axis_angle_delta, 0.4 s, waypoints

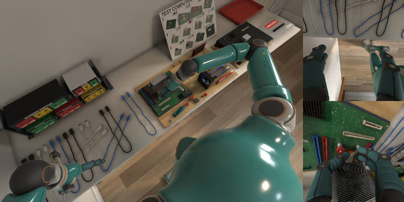R 458 -104 64, 24 37 -90, -37 89 27, 19, tips 0 -17 145, 12 19 147, -12 19 146. L 303 385 218, 0 0 -100, 0 -100 0, 126, tips 0 75 145, 12 -74 147, -12 -74 147. Base. Camera 153 154 795, 38 -21 -90, -58 -81 -5

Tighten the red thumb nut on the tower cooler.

right position: 0.3 -1.3 -0.5; rotation: -0.69 0.37 -0.62 0.3; gripper: 2.8; thumb: 0.0 -1.0 0.2; index: 0.0 0.0 0.0; middle: 0.0 0.0 0.0
left position: 0.0 -0.1 0.0
base: 0.0 0.0 0.0
